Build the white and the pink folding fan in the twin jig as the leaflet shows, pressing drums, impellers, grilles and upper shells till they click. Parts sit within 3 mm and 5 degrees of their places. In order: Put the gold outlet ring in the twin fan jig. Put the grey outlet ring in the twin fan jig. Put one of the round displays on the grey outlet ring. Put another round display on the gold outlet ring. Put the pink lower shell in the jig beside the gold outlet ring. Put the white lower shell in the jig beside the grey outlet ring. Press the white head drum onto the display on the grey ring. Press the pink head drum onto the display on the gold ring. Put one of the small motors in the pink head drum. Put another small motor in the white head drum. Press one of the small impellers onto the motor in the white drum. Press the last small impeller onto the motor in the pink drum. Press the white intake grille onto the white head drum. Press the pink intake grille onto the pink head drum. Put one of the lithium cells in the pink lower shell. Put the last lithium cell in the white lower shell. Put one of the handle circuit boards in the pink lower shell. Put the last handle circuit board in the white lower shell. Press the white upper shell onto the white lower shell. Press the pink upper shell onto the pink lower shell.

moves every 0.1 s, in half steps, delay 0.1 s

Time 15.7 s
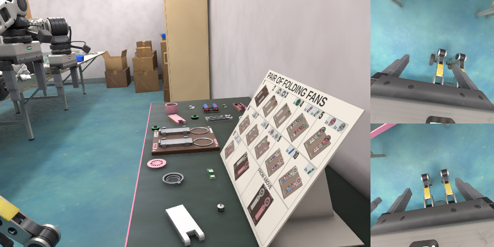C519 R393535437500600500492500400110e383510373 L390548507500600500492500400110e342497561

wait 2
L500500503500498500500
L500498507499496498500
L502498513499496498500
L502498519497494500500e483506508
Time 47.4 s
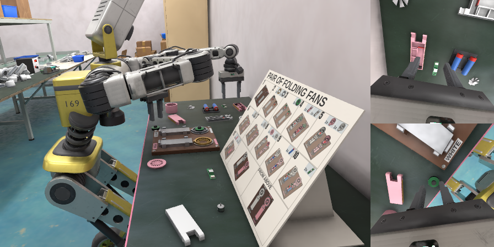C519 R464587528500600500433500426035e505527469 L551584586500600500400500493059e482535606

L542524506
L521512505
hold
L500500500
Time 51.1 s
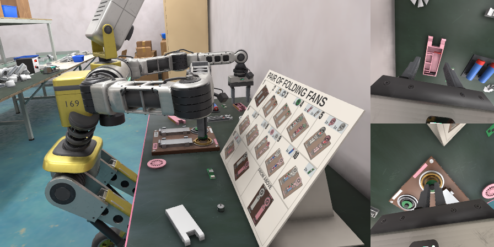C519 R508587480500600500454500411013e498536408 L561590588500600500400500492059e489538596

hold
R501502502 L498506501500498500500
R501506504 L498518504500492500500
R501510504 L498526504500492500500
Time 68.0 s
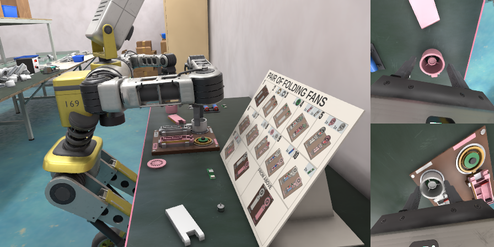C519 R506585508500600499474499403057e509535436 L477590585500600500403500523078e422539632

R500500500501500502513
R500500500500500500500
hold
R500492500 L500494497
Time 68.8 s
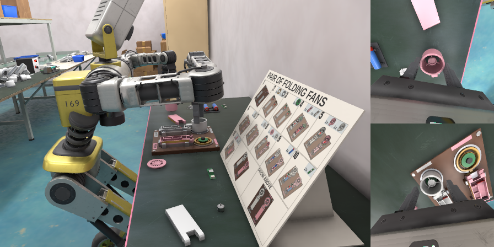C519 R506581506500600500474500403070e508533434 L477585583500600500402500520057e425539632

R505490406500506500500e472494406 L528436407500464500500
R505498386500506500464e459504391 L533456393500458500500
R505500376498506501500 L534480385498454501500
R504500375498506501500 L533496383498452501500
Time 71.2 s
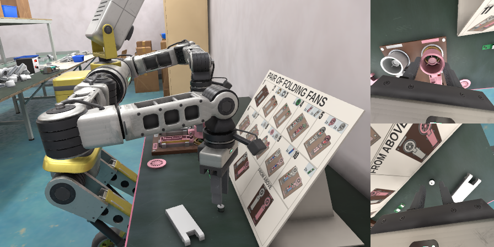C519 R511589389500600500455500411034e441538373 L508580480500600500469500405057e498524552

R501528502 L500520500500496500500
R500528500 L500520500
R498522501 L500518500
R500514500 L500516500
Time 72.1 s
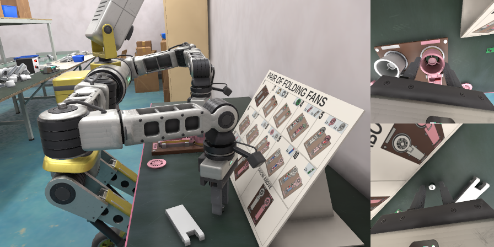C519 R511595390500600500455500411034e441539373 L508585480500600500471500404057e499527552

hold
hold
R500500500500500500475 L500502500500500500514
L500502500500500500513
hold
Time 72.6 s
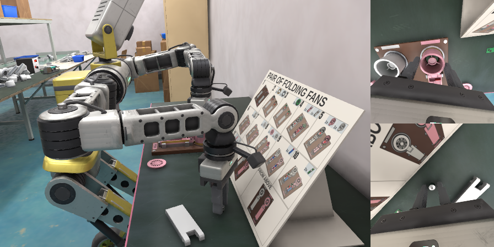C519 R511595390500600500455500411015e441539373 L508585480500600500471500404071e499527552

R500500500
R501496502 L500492500
R501488502 L498480501
R500474510500500500504 L498470511
R498458521 L497466530
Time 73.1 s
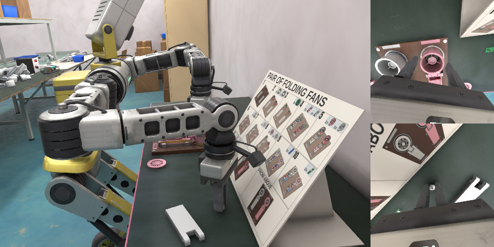C519 R511594390500600500455500411015e441539373 L507583480500600500471500404070e498526552

R499446538 L496474555500502500500e497478552
R497440557 L495486581500504500500
R496446572 L494496599500504500462
R498460584 L492500610501504502500
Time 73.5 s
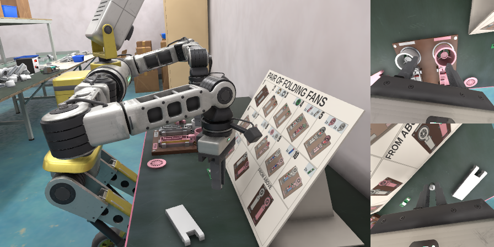C519 R511583398500600500455500411015e444538373 L507578492501600500470500405070e498522564

R497476590 L491502616501506502500
R496492592 L491502619501506502500
R496498592e552492513 L491500619501504502500e449506610
R496500592 L491500619500504500500e439506605
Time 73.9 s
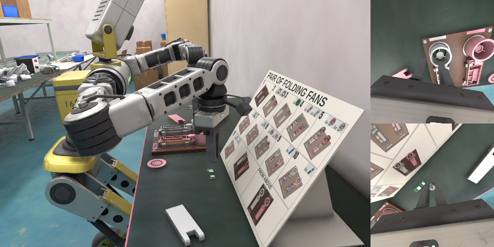C519 R510577417500600499454499411015e454539375 L505578517500600500466500406032e492524588

R495498591 L491500619500506500500e431512598
R495502594 L493502618501506502500e425516590
R496502592 L493502618501506502500e418516581
R495500591 L493502618
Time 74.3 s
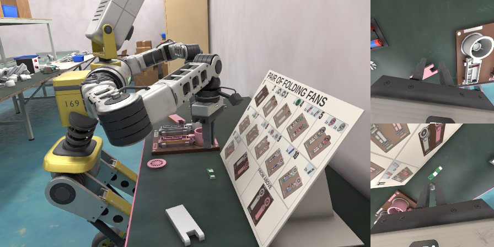C519 R509577438500600499454499411015e468536380 L503578543500600499462499407032e477527610

R495498591 L493506618503504500500
R496500592 L491514619503506500500
R496500592 L491524619500506500500
R497500590 L493534618500504500500
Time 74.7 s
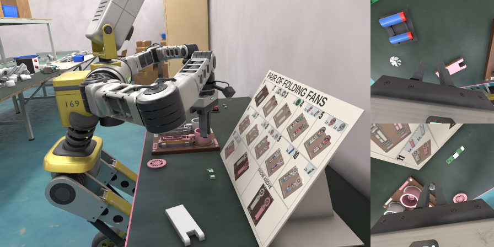C519 R508577458500600499454499411015e485535392 L501580569500600500459500409032e456532625

R497502580 L492540610503504500500
R498508564e538494551 L493538598503504500500
R497510547e526496538 L494528576
R498508531e516498525 L497518550500502500500
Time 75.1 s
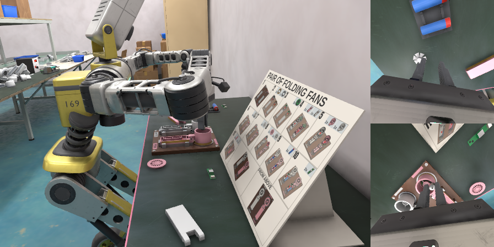C519 R508578476500600499454499411015e497534405 L500588593500600500456500410032e438537631

R499506516 L499510526
R501502504 L500504510
hold
hold
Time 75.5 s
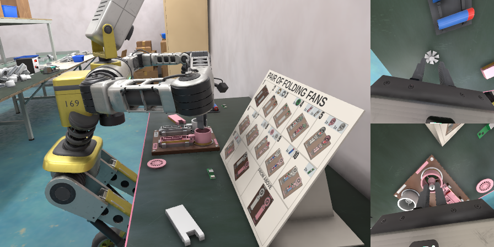C519 R507579480500600500454500411015e499534409 L499590600500600500455500411032e434538632

R500518500
R500534500
R500532500
R501520502
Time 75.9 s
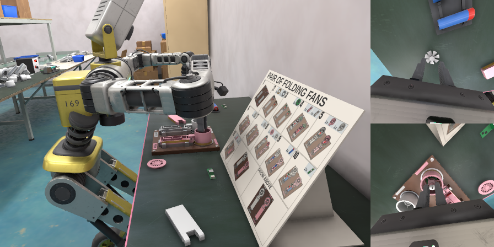C519 R507583480500600500455500411015e499536409 L499590600500600500455500411032e434538632

R500514500
R500510500
hold
R500502500
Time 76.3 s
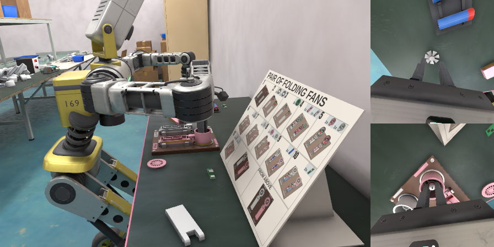C519 R508586480500600500455500411015e499537409 L499590600500600500455500411032e434538632

hold
hold
R500500500500500500514
R500500500500500500503
R500492500
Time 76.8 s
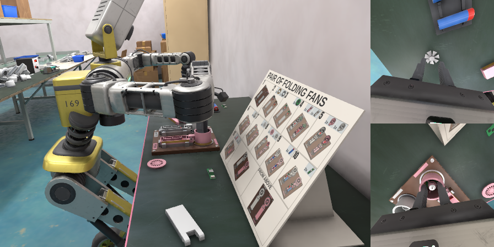C519 R508587480500600500455500411027e499537409 L499590600500600500455500411032e434538632

R500480500
R508468504
R522460509
R546466518
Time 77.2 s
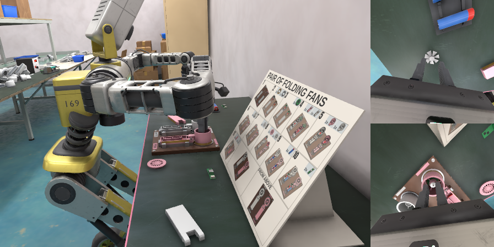C519 R509581481500600500455500411018e499536409 L499590600500600500455500411032e434538632

R572484526
R593498535500500500516
R607506540
R615516544
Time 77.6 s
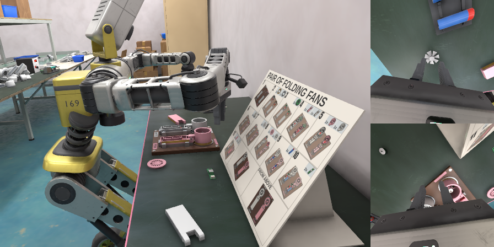C519 R526578487499600500455500411034e503534418 L499590600500600500455500411032e434538632

R615528544
R609534543
R600538538
R579534529
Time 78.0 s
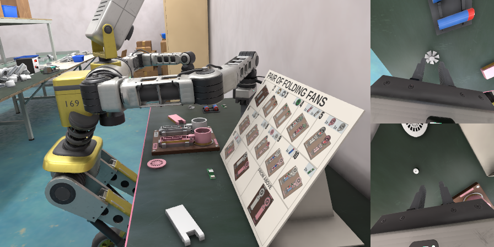C519 R550584497499600500454499411034e509536436 L499590600500600500455500411032e434538632

R552524519
R530512510
hold
hold
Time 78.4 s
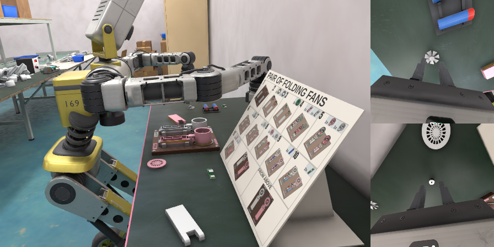C519 R560588500499600500454499411034e509537449 L499590600500600500455500411032e434538632

hold
R500514500
R498526501
R498530501
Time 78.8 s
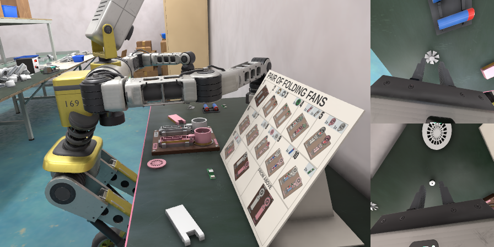C519 R560590500500600500455500411034e509538449 L499590600500600500455500411032e434538632

R500526500
R500518500
R500510500
hold
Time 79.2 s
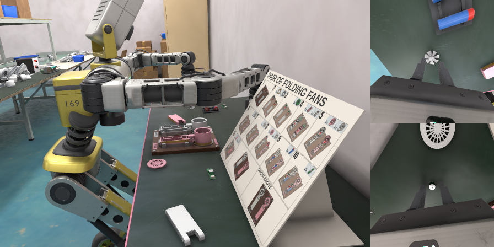C519 R560595500500600500455500411034e509541449 L499590600500600500455500411032e434538632

hold
hold
R500500500500500500475
hold
hold
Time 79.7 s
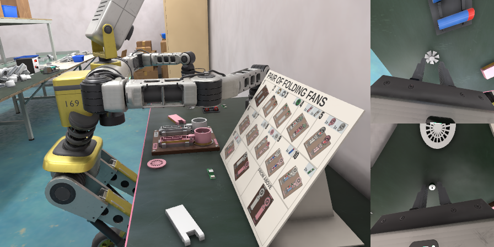C519 R560595500500600500455500411015e509541449 L499590600500600500455500411032e434538632

hold
R500494500
R497482500
R485462504500500500504
R466440505
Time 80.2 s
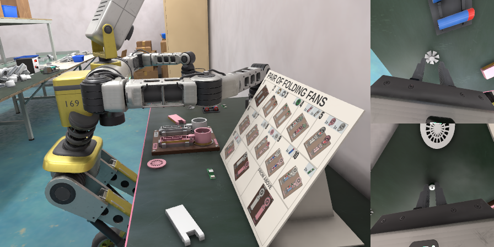C519 R560594500500600500455500411015e509540449 L499590600500600500455500411032e434538632

R442432509
R418438511
R400454512
R391476514e494486462
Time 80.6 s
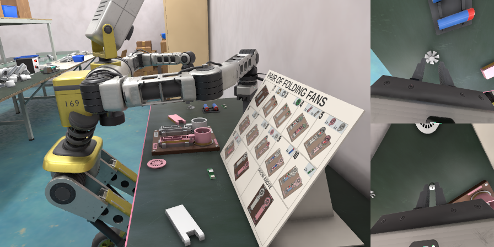C519 R548580502501600500455500411015e509534442 L499590600500600500455500411032e434538632

R386492515e495488474
R386498515e497496482
R394502514 L500500500
R407506512
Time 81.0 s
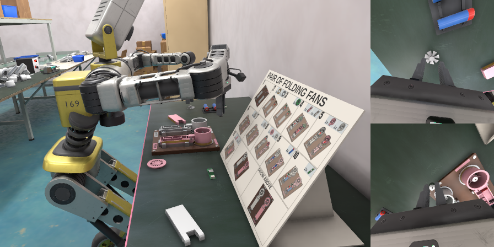C519 R523577505501600500455500411015e508532435 L499590600500600500455500411032e434538632

R428510511
R452512509
R474510505
hold
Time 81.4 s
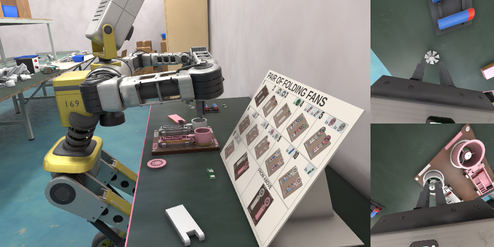C519 R507578508501600500455500411015e508532436 L499590600500600500455500411032e434538632

hold
R500500500
hold
R500510500 L502506499
R500526500 L504516499
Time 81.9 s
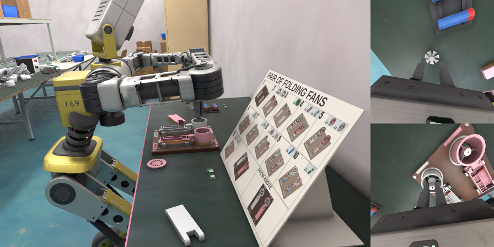C519 R506579508500600500455500411015e508533436 L499590600500600500455500411032e434538632

R500532500 L504520499
R500526500 L503518500
R498518501 L500514500
R500512500 L500510500
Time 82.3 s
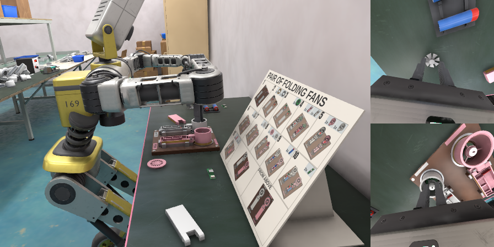C519 R506585508500600500455500411015e509536436 L500594600500600500455500411032e435539632

R500506500 L500506500
R500502500
hold
hold
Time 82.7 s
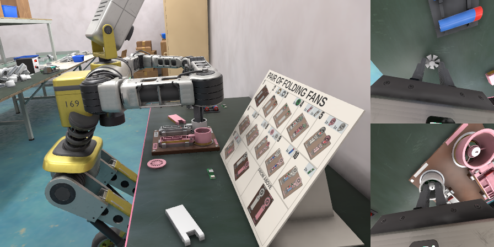C519 R506586508500600500454500411015e509536436 L500595600500600500455500411032e435539632

R500500500500500500514 L500500500500500500476
R500500500500500500504
hold
hold
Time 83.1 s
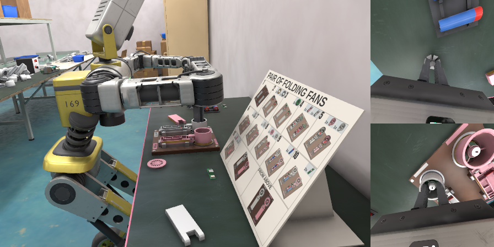C519 R506586508500600500455500411019e509536436 L500595600500600500455500411013e435539632

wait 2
R500496500 L499492498500500500504
R500488500 L499478496
R498474497 L502454479500502500500
R497462492 L505430454
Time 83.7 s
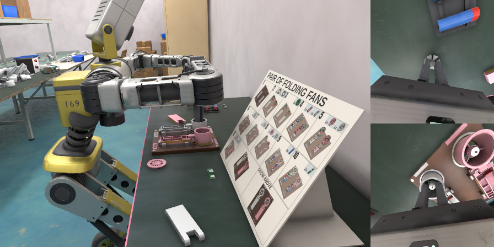C519 R506585508500600500454500411019e509536436 L500593600500600500455500411013e435539632

R495466476 L506424424500504500500e549470489
R489478461 L507440398500506500500
R484490442500500500540 L509462381500506500500
R480496425500500500540 L509484374
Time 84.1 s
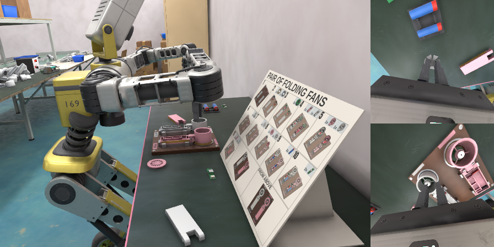C519 R504578503500600500455500411019e507533431 L501579584500600500452500412013e445533629

R476500413500500500540 L509496374498504501500
R474500407500500500519 L509500374498506501500
R472500406 L509502374500506500500e596478428
R474502407 L510500373499506498500e591476418
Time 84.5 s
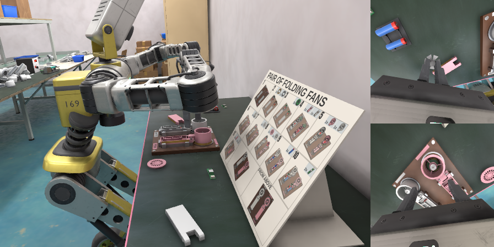C519 R499578485501600500455501411076e501534413 L503576556500600500449500414013e467529618

R475508416 L509500374499506498500e584480408
R479514431 L509502374497506500500e575484400
R485518449 L508504380498506501500
R491516467 L508508390500506500500
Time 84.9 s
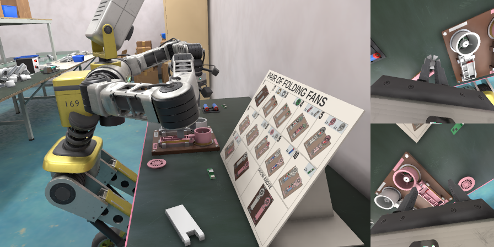C519 R494580466501600501455501411076e488536395 L505577528500600501445500416013e486524598

R494510482 L507512412499504498500
L505512444
R500500500 L504510472497502500500
L503506490
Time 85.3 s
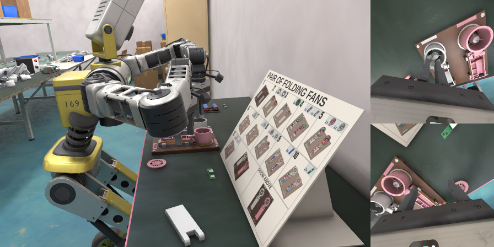C519 R492582461500600500455500411076e483538390 L506579509500600501443500418013e495524580

hold
hold
L500504500
L500510500
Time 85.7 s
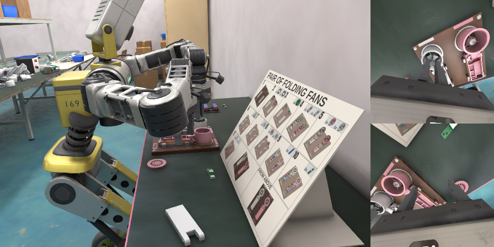C519 R492582462500600500455500411076e484538390 L506580508500600500442500418013e495525579

L500516500
L500518500
L500518500
L500516500
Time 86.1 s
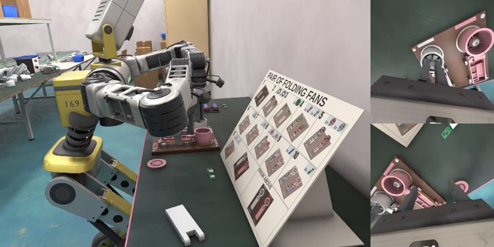C519 R492582462500600500455500411076e484537391 L506583508500600500442500418013e495526579

hold
hold
R502502499 L500504500
L500500500
hold
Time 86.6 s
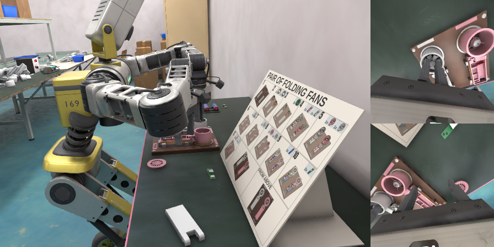C519 R493582461500600500455500411076e484538390 L506584508500600500442500418013e496527579

L500500500
hold
hold
L500500500500498500515
L500500500500498500505
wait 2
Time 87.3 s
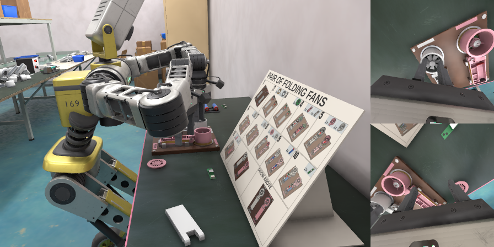C519 R493582461500600500455500411076e483538390 L506584508500600500443500418019e496527579

hold
hold
L500492503
L499480506
L502474519500496500500
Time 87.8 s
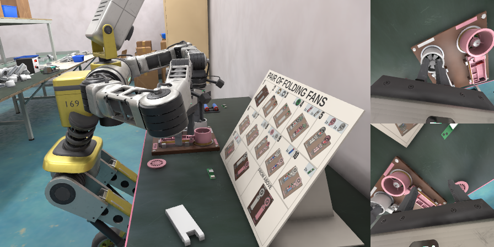C519 R493582461500600500455500411076e483538390 L506582508500600500443500418018e495527579

L503476540500488500500
L506484568500480500514e473486560
L508494594500474500500
L508498608500470500500
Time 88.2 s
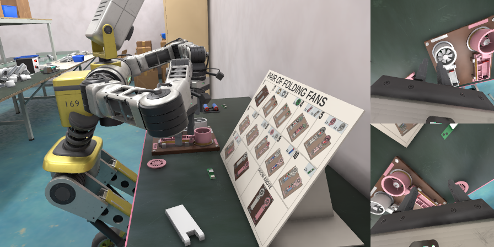C519 R493582461500600500455500411076e483538390 L507578519500600500452500412032e492524588

L509500616501468502500
L510500617501468502500
L508500618501468502500
L507500617502468499500e425510570
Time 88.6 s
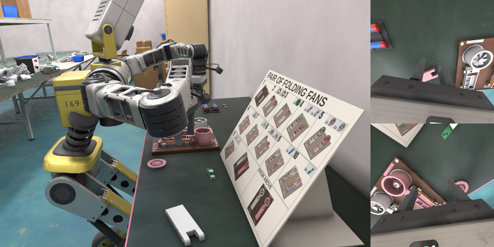C519 R493582461500600500455500411076e483538390 L509578545500600499475499403032e479526608

L509500616502468499500e425510560
L510500617501468502500e427512552
L510500617501466502500e433510540
L510500617502466499500
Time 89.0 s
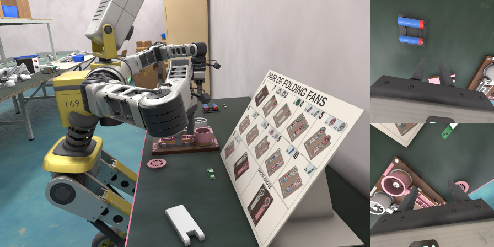C519 R493582461500600500455500411076e483538390 L511578571500600499500499400032e463529621

L508500618502468499500
L508500618500468500500
L510500617501468502500
L509504616503468500500
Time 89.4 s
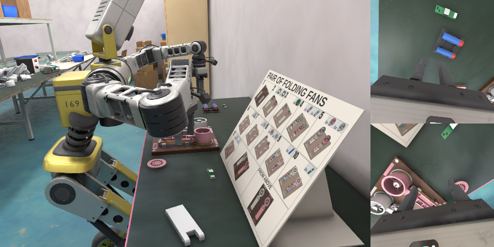C519 R493582461500600500455500411076e483538390 L513578597500600499525499403032e449532628

L509508616502468499500
L508512611500468500500
L508516598500472500500e491496502
L508514574502478499500e496496501
